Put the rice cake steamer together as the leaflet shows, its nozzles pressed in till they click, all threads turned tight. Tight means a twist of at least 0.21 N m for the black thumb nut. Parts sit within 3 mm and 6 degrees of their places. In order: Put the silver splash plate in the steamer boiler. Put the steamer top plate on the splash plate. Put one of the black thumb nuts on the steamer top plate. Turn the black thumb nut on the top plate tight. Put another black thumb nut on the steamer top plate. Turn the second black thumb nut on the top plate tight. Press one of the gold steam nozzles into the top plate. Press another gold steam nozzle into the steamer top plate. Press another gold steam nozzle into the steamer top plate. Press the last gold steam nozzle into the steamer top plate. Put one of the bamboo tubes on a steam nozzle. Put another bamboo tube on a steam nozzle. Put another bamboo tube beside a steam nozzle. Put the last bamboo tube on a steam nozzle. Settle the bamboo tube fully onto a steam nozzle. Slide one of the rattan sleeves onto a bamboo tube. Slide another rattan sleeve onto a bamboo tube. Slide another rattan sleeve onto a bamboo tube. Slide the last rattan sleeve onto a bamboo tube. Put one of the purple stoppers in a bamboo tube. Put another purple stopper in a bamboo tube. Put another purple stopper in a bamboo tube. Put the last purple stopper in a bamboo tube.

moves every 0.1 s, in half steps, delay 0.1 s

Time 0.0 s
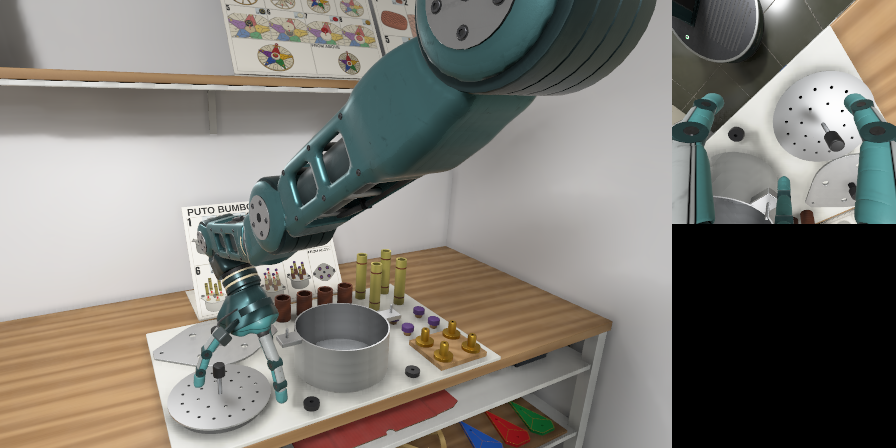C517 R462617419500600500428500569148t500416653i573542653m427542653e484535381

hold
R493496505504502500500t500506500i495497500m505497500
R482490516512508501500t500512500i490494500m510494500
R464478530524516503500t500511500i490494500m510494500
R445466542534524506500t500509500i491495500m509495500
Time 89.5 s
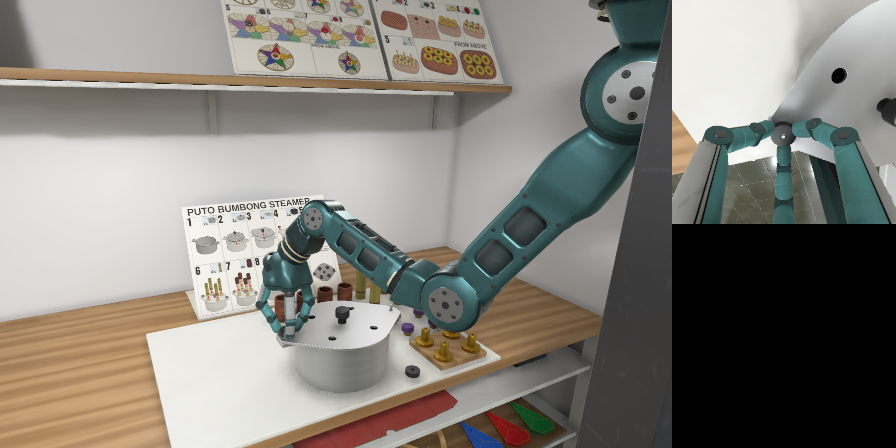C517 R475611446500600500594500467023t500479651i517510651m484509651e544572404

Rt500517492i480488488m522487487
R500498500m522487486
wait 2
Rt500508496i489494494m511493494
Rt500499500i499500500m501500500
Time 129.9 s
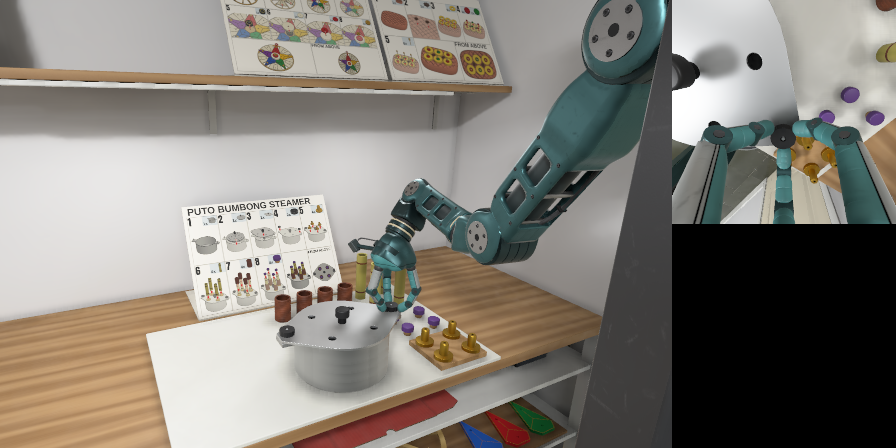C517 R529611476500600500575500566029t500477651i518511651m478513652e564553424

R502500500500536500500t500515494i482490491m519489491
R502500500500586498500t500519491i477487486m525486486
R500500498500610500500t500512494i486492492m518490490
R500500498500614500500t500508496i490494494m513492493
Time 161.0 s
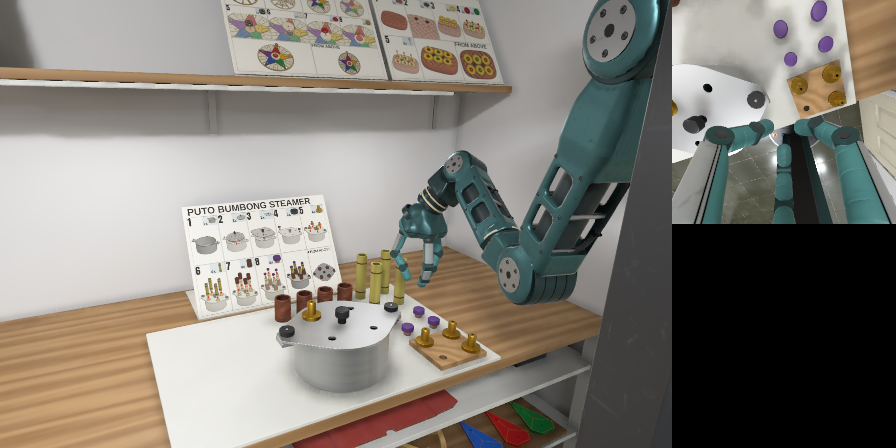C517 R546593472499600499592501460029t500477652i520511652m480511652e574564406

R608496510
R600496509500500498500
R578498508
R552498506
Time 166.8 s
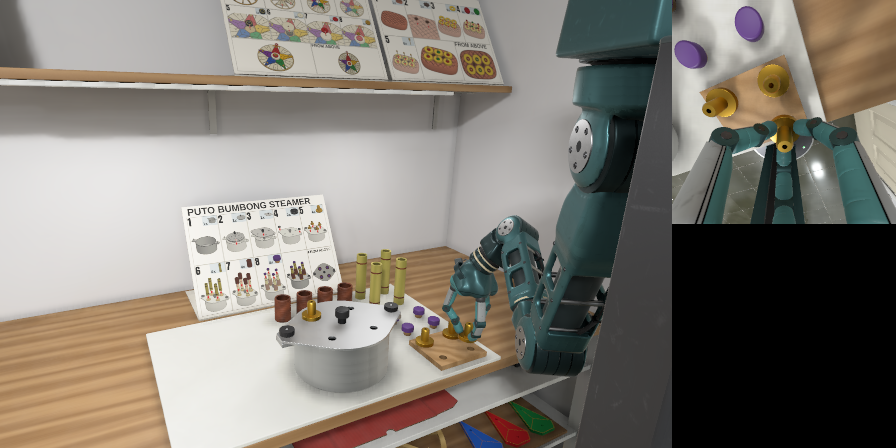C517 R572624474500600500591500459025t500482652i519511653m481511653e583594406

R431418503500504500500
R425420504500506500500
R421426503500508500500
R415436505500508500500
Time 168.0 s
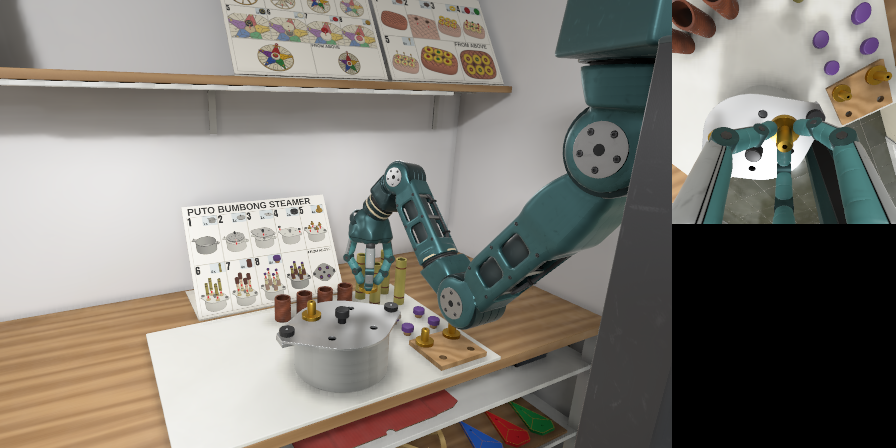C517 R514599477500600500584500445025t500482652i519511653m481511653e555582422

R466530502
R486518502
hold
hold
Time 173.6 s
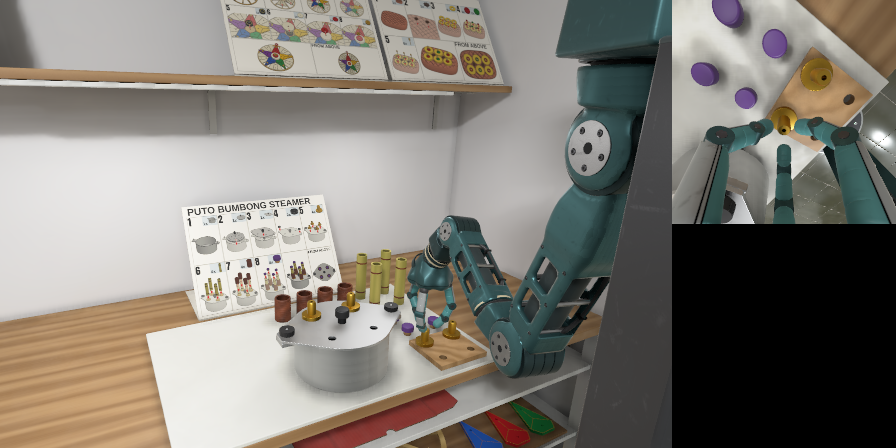C517 R551625479500600500551500414030t500477653i520512653m480512653e573594405

R498536498
R500526500
R500512500
hold
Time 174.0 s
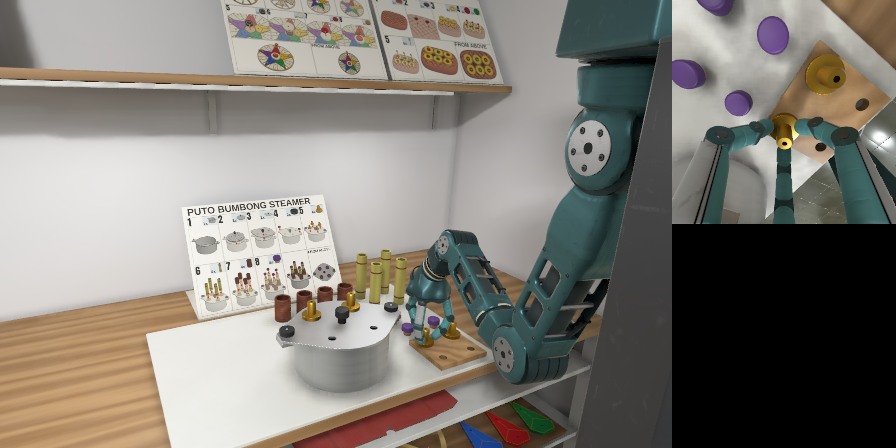C517 R551632479500600500551500414030t500477653i520512653m480512653e574595403

R500500500
Rt500504500i497498500m503498500
Rt500506500i495497500m505497500
Rt500506500
Rt500506499i499499499m501499499
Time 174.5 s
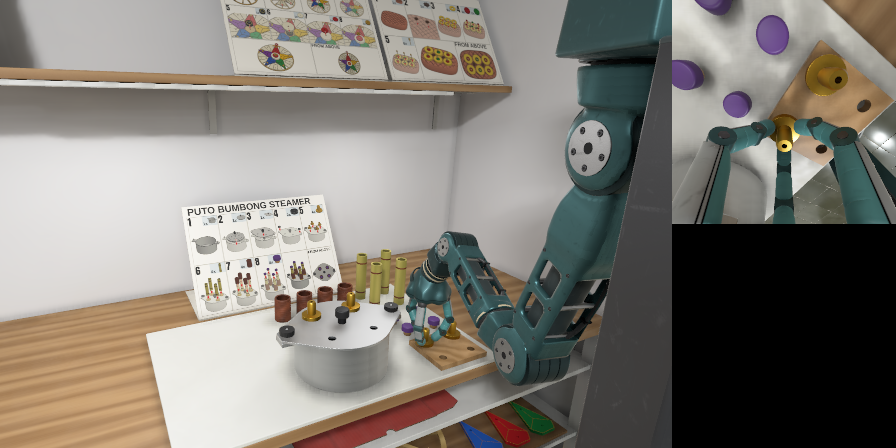C517 R551632479500600500551500414026t500480653i519511653m481511653e574595402

Rt500510495i486492492m514492492
Rt500519489i474485483m525485483
Rt500524485i468481477m532482477
R500494500t500526484i466480475m534481475
R500484498t500527484i465480474m535480474
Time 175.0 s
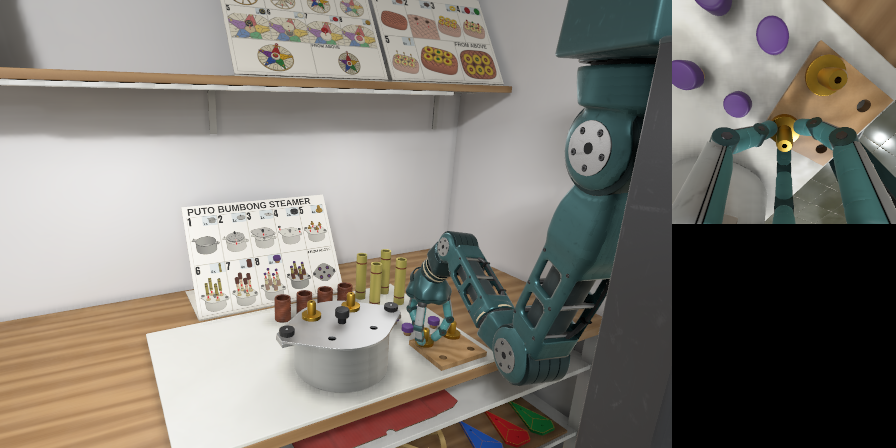C517 R551632479500600500551500414025t500481653i519511653m481511653e574595402

R496474496500498500500
R491466489500496500500
R481448474500490500500
R472430459500486500500
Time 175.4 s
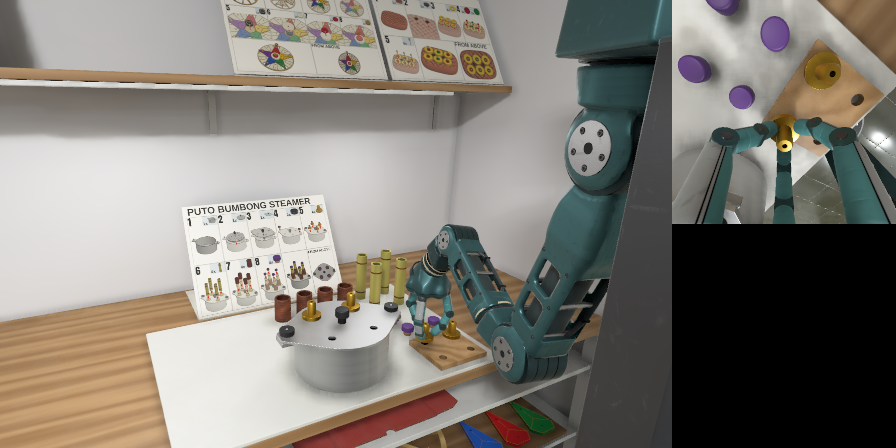C517 R550627478500600500552500415025t500481653i519511653m481511653e573595403

R465420448500482500500
R460420443500480500500
R452424442498478500500
R446428442498476500500
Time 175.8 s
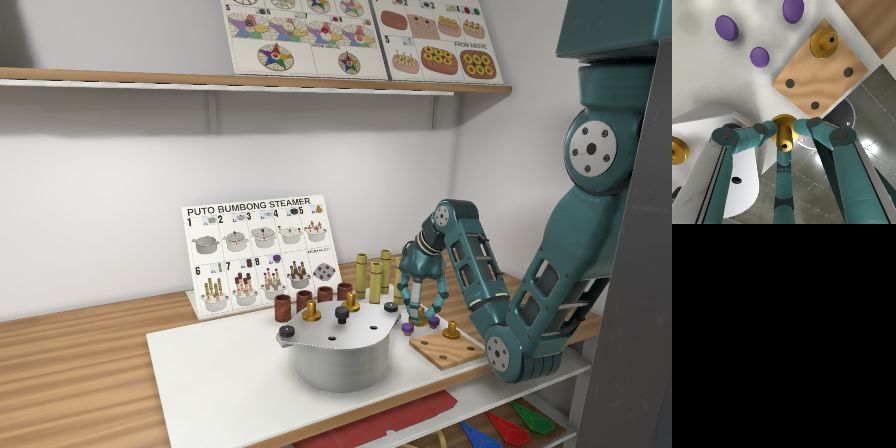C517 R543611467500600501562501422025t500482653i519511653m482511653e570594404

R436438443498472500500
R425452446498470500500
R415466448498468500500
R410480456498468500500
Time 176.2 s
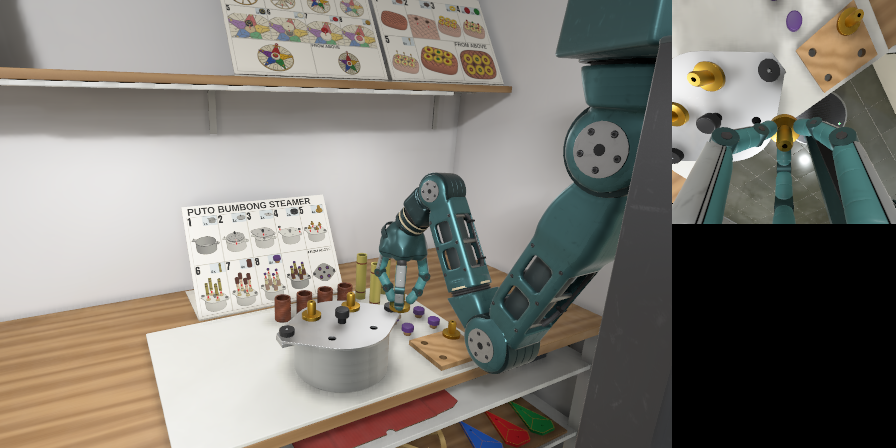C517 R529598455500600501577500436025t500482653i519511653m482511653e562592407

R407500466498470500500
R406520474498472502500
R414532481500474502500
R427536486500478502500
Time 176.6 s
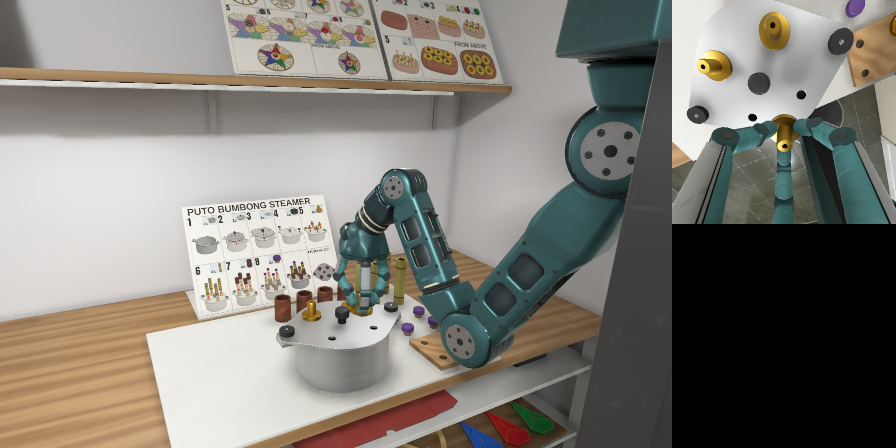C517 R509597447501600500589499455025t500482653i519511653m482511653e553589407

R453532491500486502500
R476524495500492502500
R492512499
hold
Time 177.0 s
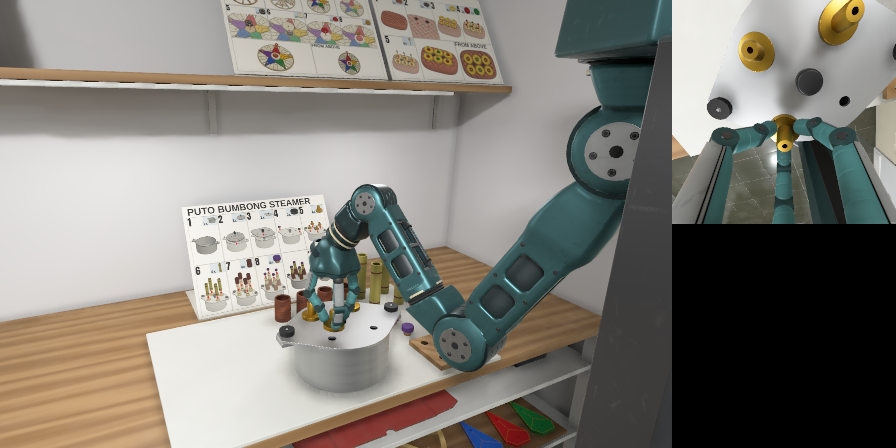C517 R498604445501600500594499466025t500482653i519511653m482511653e550589404

hold
hold
hold
hold
hold
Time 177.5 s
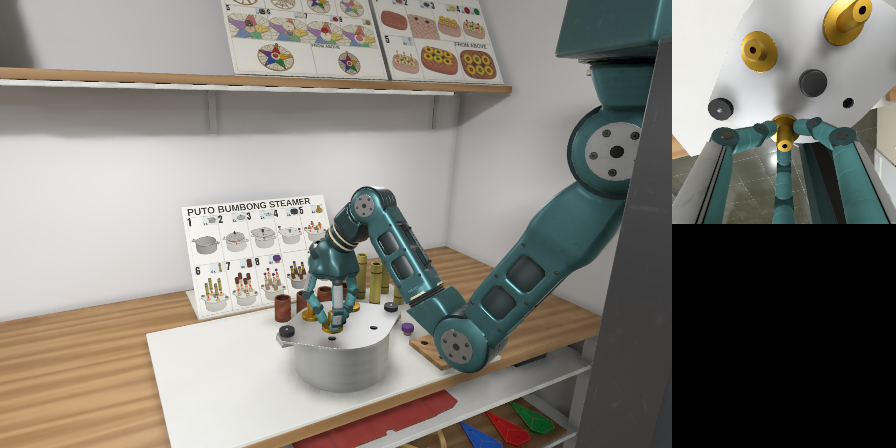C517 R497605445500600500594500466025t500482653i519511653m482511653e551589404

hold
R500506498
R500512498
R500514498
R500512500
R500514500
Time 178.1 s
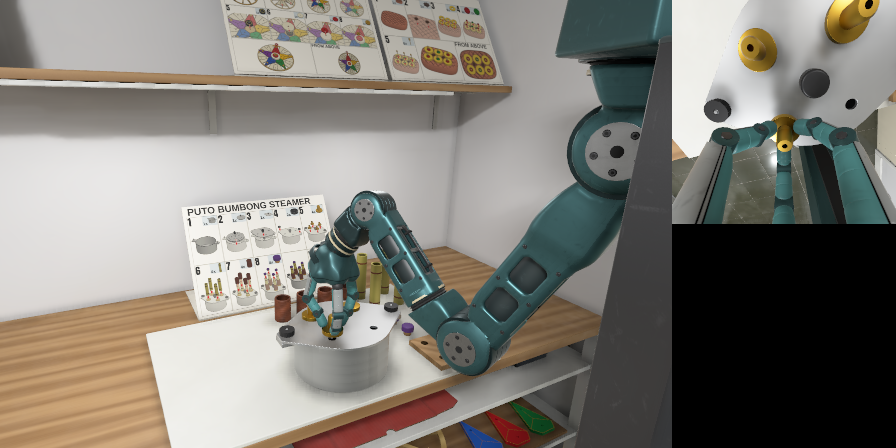C517 R497607445500600500594500466025t500482653i519511653m482511653e552590403

R500516500
R500520500
R500524500
R500528500
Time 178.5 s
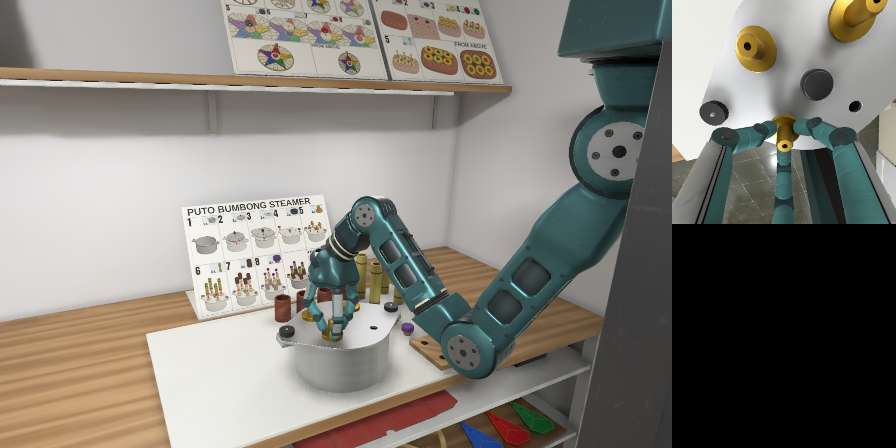C517 R497609445499600501594501466025t500482653i519511653m481511653e553591402

R500530500
hold
R500524500
hold
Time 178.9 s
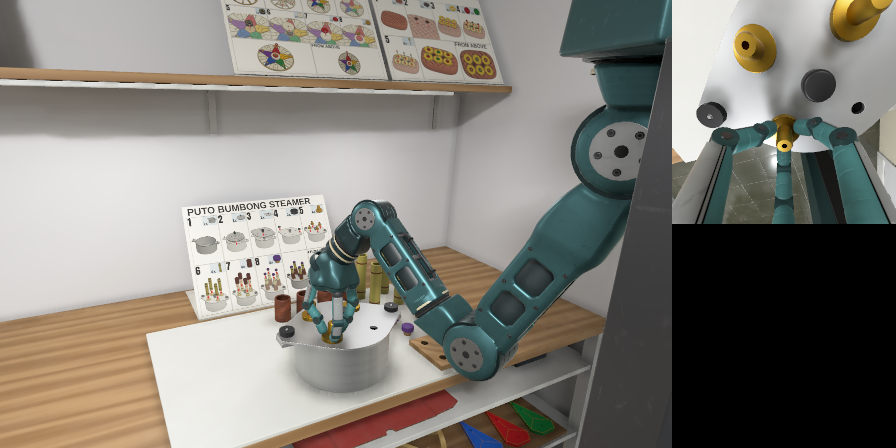C517 R497610445499600501594501466025t500481653i519511653m481511653e553591402

hold
R500516500t500525485i467481477m532481477
R500508500t500514492i479488488m520488488
R500506500t500501498i495497497m505497497
R500504500t500496500i501500499m499501499
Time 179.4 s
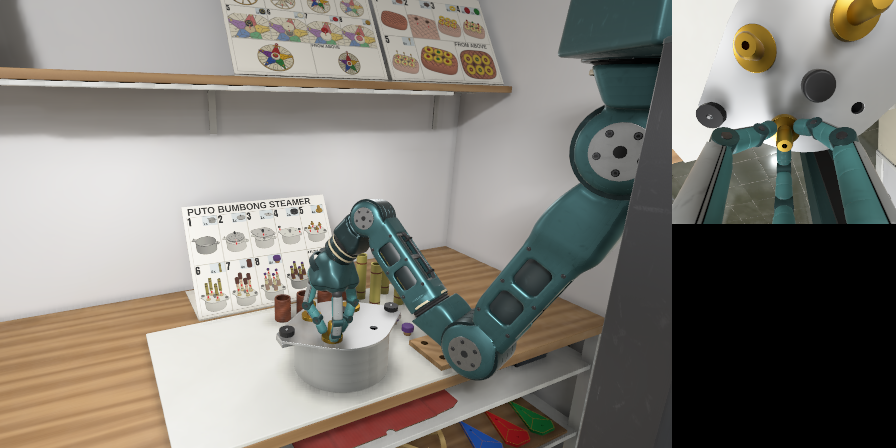C517 R497610445500600500594500466025t500481652i519511653m481511653e553591402

Rt500495500
R502500500t500495501
R502488500t500498500m499501500
R506472503500502500500
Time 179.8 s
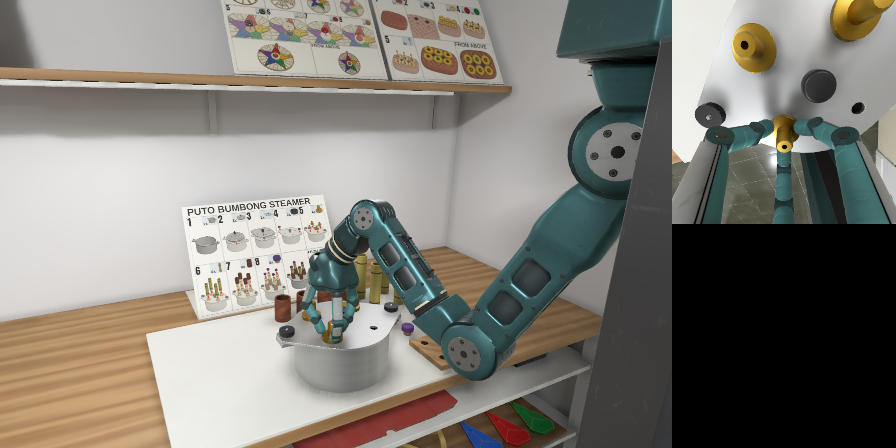C517 R497610445500600500594500466029t500477652i520511652m481511652e553591402

R519454512500508500500t500501500
R538446524500514500500t500500501
R558448537500520500500
R574456544500524500500
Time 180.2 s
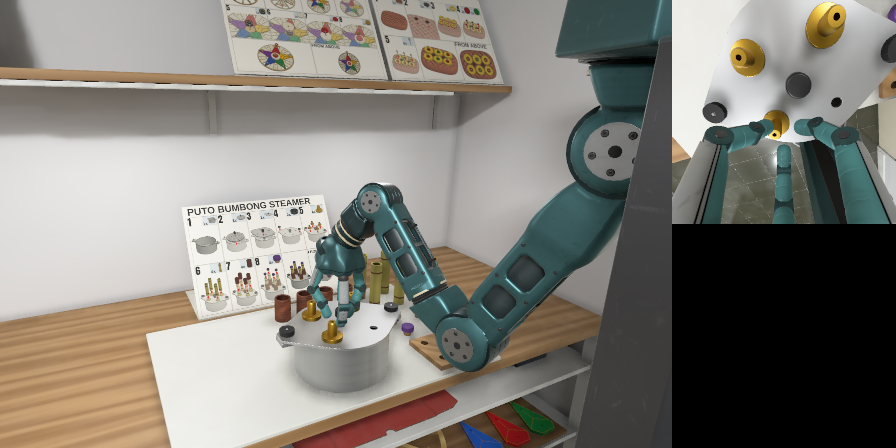C517 R502602447500600500592500461029t500477652i520511652m480512652e552589406

R579464551500526500500
R581472551500528498500i501501500
R583486551500530498500
R583498553500530498500t500500499
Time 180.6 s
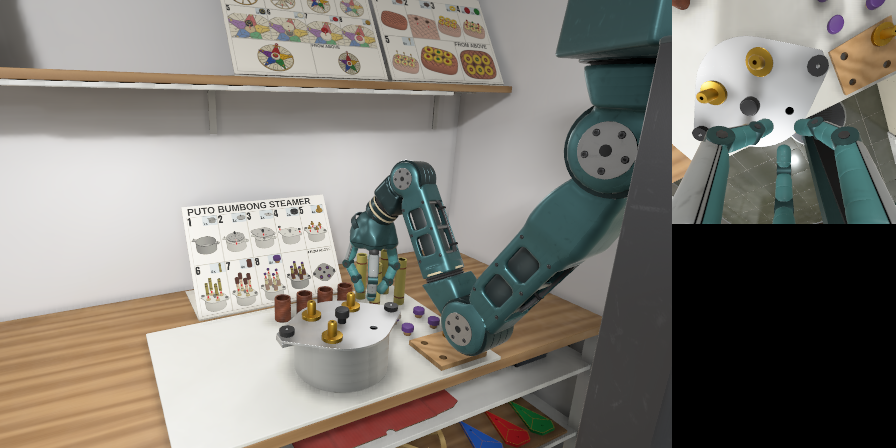C517 R519593458500600500583501444030t500477653i520512652m480512652e556587413

R585512554500530498500
R587520554500530500500
R583528551500530500500
R579536547500528498500
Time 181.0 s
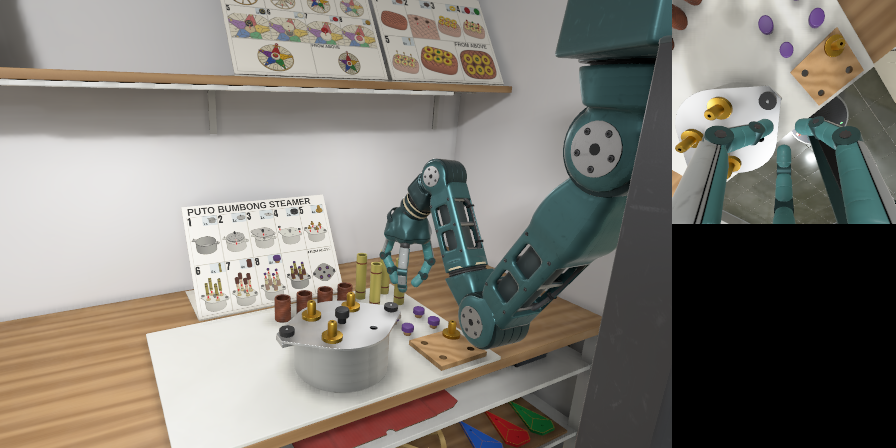C517 R537595469499600500568500426030t500477652i521512652m480512652e564588417

R574548544500526498500
R570556544502524498500
R568562544502524498500
R566566541502524500500
